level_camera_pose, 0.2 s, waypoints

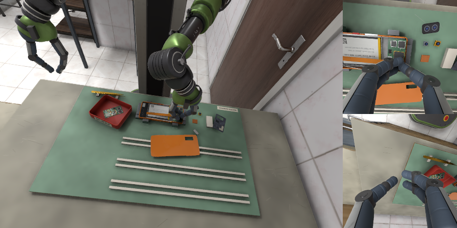R -336 407 434, 7 97 -25, 97 0 26, 8, tips 0 -13 145, 12 12 147, -12 12 147. L 98 494 340, 2 100 4, 99 -1 -10, 0, tips 0 5 144, 12 -2 144, -12 -10 148. Base. Camera 1388, 10 82 57, 99 -13 0
R416602358507597475597500526008t500500500i500500500m500500500 L525623335502600504599499490000t500500500i500500500m500500500 B500500500

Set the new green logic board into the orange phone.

R416602358507596475596500527008 L524624335502600505600499491000t500489495i500505498m500513494 B500501500
